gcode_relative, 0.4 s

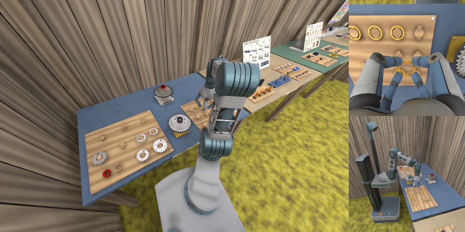R 499 -223 104, 1 -1 -100, 54 84 0, 38, tips 0 -28 157, 29 0 157, 0 29 157, -28 0 157. Base. Camera 14 140 673, 62 -19 -76, -30 -95 0

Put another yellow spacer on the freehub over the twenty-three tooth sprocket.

G91 G1 X-24.7 Y80.2 Z33.3 A0.3 B0.0 C-0.1 S23.3
